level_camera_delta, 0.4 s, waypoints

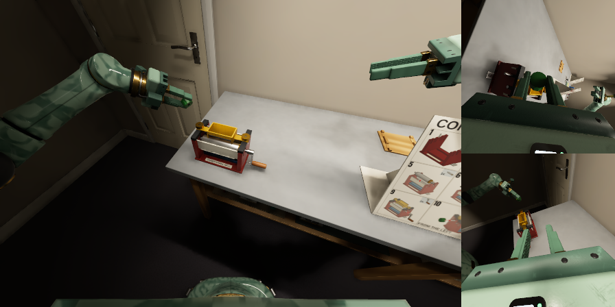R 316 139 350, -80 38 45, 49 0 87, 32. L -148 278 460, 79 53 30, 59 -80 -13, 31. Base. Head 0 50. Camera 485, 0 77 64, 100 0 0

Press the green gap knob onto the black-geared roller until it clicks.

R500500500 L475521496464469487469 B500500500 E500500
